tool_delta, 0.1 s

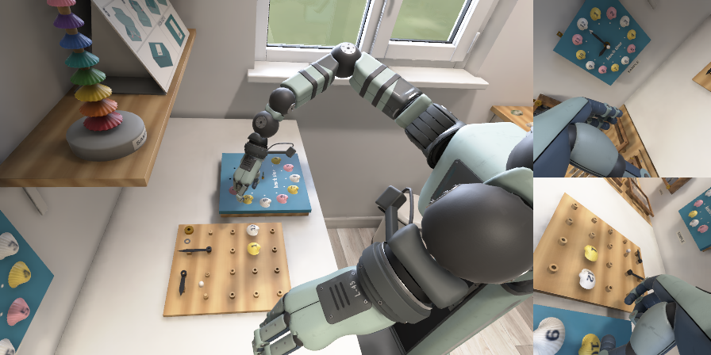R -13 589 575, 0 100 1, -50 1 -87, 29, tips 14 10 91, 13 68 92, 5 37 62, -8 34 56. L 66 337 124, 0 100 0, 98 0 19, 81, tips 13 10 103, 18 -89 104, 3 -89 105, -11 -90 102. Base. Camera 672, 4 67 74, 100 -7 0

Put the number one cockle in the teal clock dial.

R535543500499500497499t500500500i500500500m500501500r500500500 L500499501500500500500 B500500500
